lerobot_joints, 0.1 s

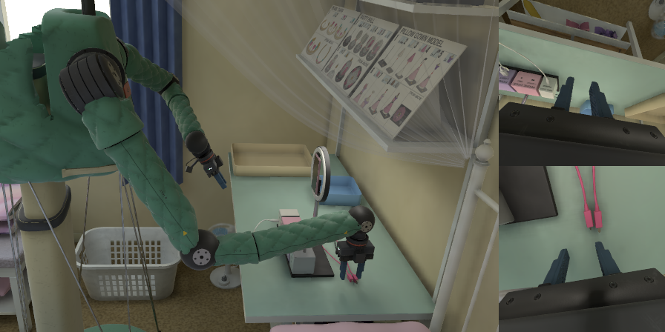R joints 27 10 -4 75 11 -101 93, 848 -333 55, 0 0 -100, 100 -4 0, 46. L joints 47 58 -93 136 13 -74 83, 508 188 153, 52 -7 -85, 13 99 0, 28. Torso joints 873. Base. Camera 215 -1445 959, 22 89 -40, 98 -21 5
{"right_j1.pos": 26.7, "right_j2.pos": 10.3, "right_j3.pos": -3.7, "right_j4.pos": 75.4, "right_j5.pos": 11.3, "right_j6.pos": -101.3, "right_j7.pos": 93.4, "right_grip.pos": 42, "left_j1.pos": 47.4, "left_j2.pos": 57.7, "left_j3.pos": -93.4, "left_j4.pos": 135.9, "left_j5.pos": 13.0, "left_j6.pos": -74.2, "left_j7.pos": 82.7, "left_grip.pos": 25, "t1.pos": 873.2, "forward.pos": 0.0, "left.pos": 0.0, "turn_left.pos": 0.0}

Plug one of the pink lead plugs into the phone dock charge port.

{"right_j1.pos": 26.6, "right_j2.pos": 10.2, "right_j3.pos": -3.7, "right_j4.pos": 75.3, "right_j5.pos": 11.1, "right_j6.pos": -100.7, "right_j7.pos": 93.7, "right_grip.pos": 42, "left_j1.pos": 47.4, "left_j2.pos": 57.7, "left_j3.pos": -93.4, "left_j4.pos": 135.9, "left_j5.pos": 13.0, "left_j6.pos": -74.2, "left_j7.pos": 82.7, "left_grip.pos": 25, "t1.pos": 873.3, "forward.pos": 0.1, "left.pos": 0.1, "turn_left.pos": 0.1}
